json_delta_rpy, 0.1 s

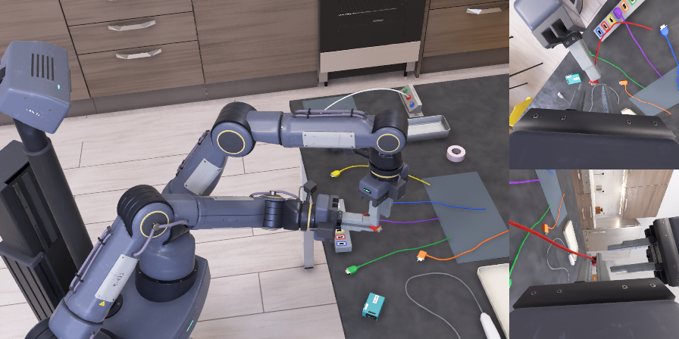R 520 343 152, 95 31 -5, 4 3 100, 7. L 542 342 192, 2 -9 -100, 29 95 -8, 29. Camera 790 -529 1204, -39 61 -69, 88 48 -7

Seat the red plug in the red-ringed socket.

{"right": {"position": {"x": -2.1, "y": -0.2, "z": 0.1}, "rotation": {"roll": 2.5, "pitch": 3.2, "yaw": 0.0}, "grip": 0.00}, "left": {"position": {"x": -4.3, "y": 3.8, "z": 3.7}, "rotation": {"roll": -1.3, "pitch": -0.6, "yaw": -1.5}}}
